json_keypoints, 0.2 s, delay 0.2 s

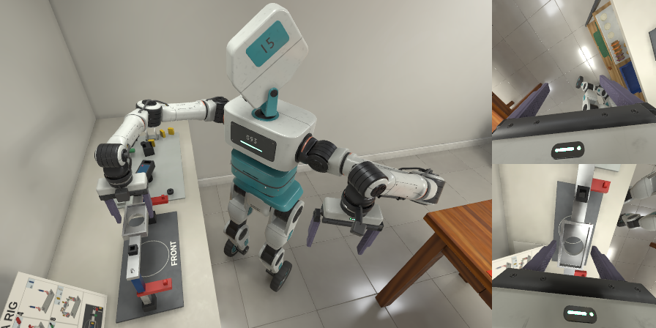R 578 -149 279, 0 0 -100, -79 62 0, 88. L 316 415 348, 0 0 -100, 48 -88 0, 128. Base. Camera 791 431 989, -61 -43 -67, -60 80 4
{"right": {"points": [577.3, -148.1, 398.6, 620.0, -181.8, 278.8, 535.1, -115.4, 278.3]}, "left": {"points": [316.3, 414.6, 468.2, 351.7, 349.8, 348.2, 280.9, 479.8, 348.3]}, "base": [0.0, 0.0, 0.000]}

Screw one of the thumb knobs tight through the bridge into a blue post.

{"right": {"points": [527.9, -199.9, 434.7, 559.5, -211.5, 314.6, 495.6, -188.7, 314.8]}, "left": {"points": [316.0, 414.6, 468.3, 351.4, 349.8, 348.3, 280.6, 479.8, 348.4]}, "base": [0.0, -0.1, 0.000]}
